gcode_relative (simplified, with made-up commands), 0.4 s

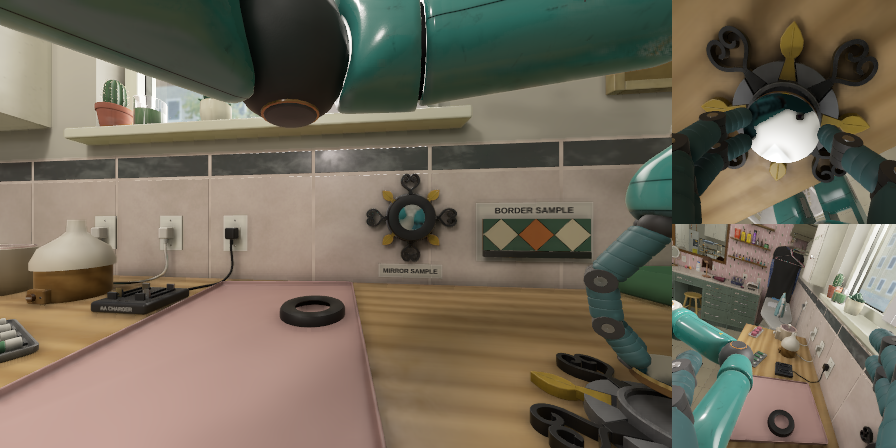R 426 -204 1333, 5 100 -7, 95 -2 32, 126, tips 0 -75 146, 12 74 147, -12 74 147. L 366 -217 911, 6 7 -100, -65 -75 -9, 51, tips 0 35 146, 12 -33 147, -12 -33 147. Base. Head 6 0. Camera 188 10 1002, 99 11 0, 11 -99 0

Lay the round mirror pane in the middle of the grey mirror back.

T2 G91 G1 X-0.7 Y0.3 Z-2.3 A0.5 B0.0 C-0.5 S36.2
